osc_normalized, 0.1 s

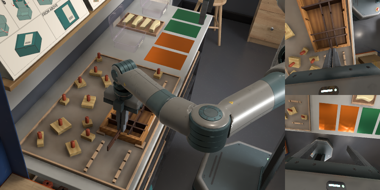R 482 -202 261, 0 0 -100, 0 -100 0, 128. L 580 478 79, 0 0 -100, -100 1 0, 4. Base. Camera 251 1202 953, 25 -70 -66, -91 -40 8

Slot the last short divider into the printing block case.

[0.000, 0.000, 0.000, 0.000, 0.000, 0.000, -1.00, 0.016, -0.064, 0.004, 0.010, 0.005, 0.184, 1.00, 0.000, 0.000, 0.000]
